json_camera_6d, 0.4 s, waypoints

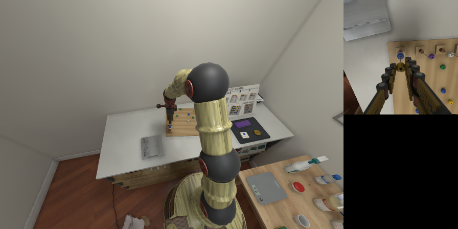R -13 46 920, -1 63 78, -3 -78 63, 20. Base. Head -11 51. Camera 1746, 0 -63 -77
{"arm": {"position": [-0.013, 0.046, 0.920], "rotation": [-1.000, 0.019, -0.023, -0.029, -0.780, 0.625], "gripper": 0.020}, "base": [0.000, 0.000, 0.000], "head": [-0.191, 0.882]}

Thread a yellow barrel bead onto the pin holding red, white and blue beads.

{"arm": {"position": [-0.017, 0.056, 0.934], "rotation": [-1.000, 0.015, -0.020, -0.024, -0.779, 0.627], "gripper": 0.016}, "base": [0.001, 0.000, 0.000], "head": [-0.182, 0.882]}
